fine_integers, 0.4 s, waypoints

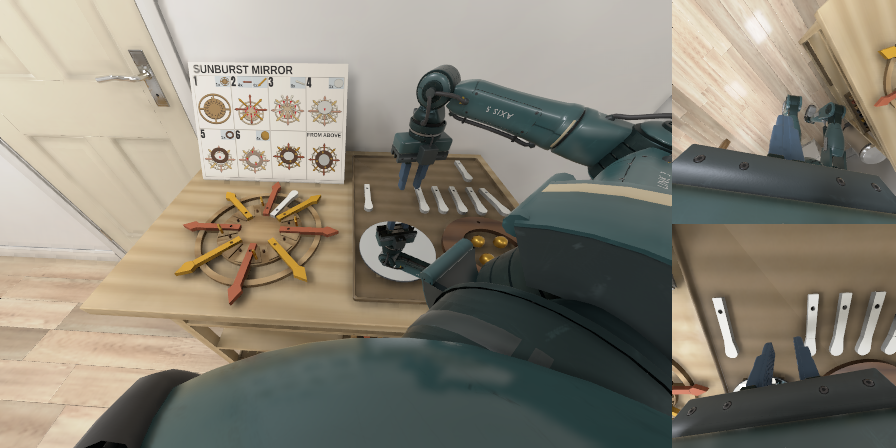R 347 -469 864, 1 1 -100, -48 -88 -1, 28. L 328 247 975, -2 -1 -100, -3 -100 1, 0. Base. Head -37 46. Camera 93 -49 1189, 56 -42 -72, -61 -80 0
34680,-46883,86393,-30308,7822,-81,2773,32809,24693,97518,31279,-397,-235,0,0,0,0,-6502,7990

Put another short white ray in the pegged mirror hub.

32237,-50579,83784,-29411,10822,-53,2773,32811,24693,97518,31284,-399,-232,45,-9,14,1,-6496,7988
